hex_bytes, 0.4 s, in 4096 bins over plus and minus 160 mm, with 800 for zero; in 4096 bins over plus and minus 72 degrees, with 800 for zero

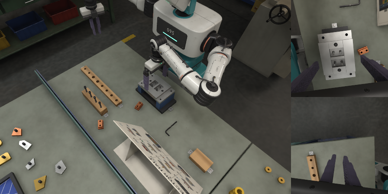R -300 790 1056, 0 100 -1, 89 1 46, 22. L 61 833 695, 0 100 0, -73 0 -69, 128. Base. Camera 983, 1 82 58, 100 -1 0

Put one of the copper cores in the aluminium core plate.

800800800800800800D3E700CE579C7B877465180F800800800
